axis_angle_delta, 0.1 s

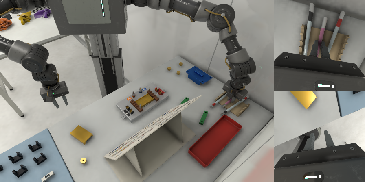R 441 -138 123, 0 0 -100, 46 -89 0, 32. L 324 770 20, -16 21 -96, 79 61 0, 11. Base. Camera 980 262 797, -68 -3 -73, -2 100 -2

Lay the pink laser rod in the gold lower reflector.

right position: 0.0 0.0 0.0
left position: 0.0 0.0 0.2; rotation: -0.65 0.38 -0.66 0.1; gripper: 0.7
base: 0.0 0.0 0.0
